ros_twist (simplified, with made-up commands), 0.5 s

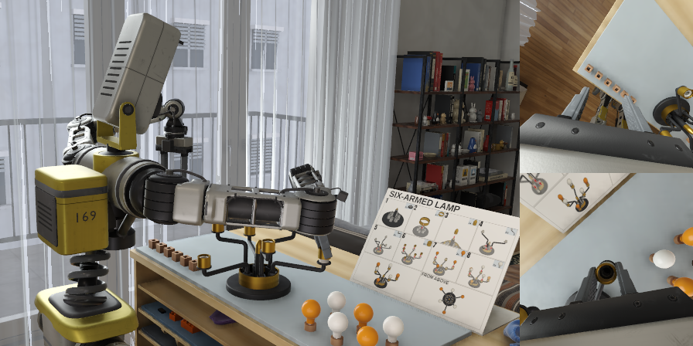R 521 -209 143, 30 -13 -94, -43 -90 -1, 33. L 391 350 267, 0 1 -100, 43 -90 0, 60. Base. Camera -500 -1215 613, 61 77 -18, 79 -62 3

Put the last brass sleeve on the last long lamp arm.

right_twist: {linear: {x: 0.000, y: 0.000, z: -0.022}, angular: {x: 0.00, y: 0.00, z: 0.00}}
right_gripper: {position: 0.000}
left_twist: {linear: {x: 0.000, y: 0.000, z: 0.000}, angular: {x: 0.00, y: 0.00, z: 0.00}}
left_gripper: {position: 0.060}
cmd_vel: {linear: {x: 0.000, y: 0.000}, angular: {z: 0.000}}
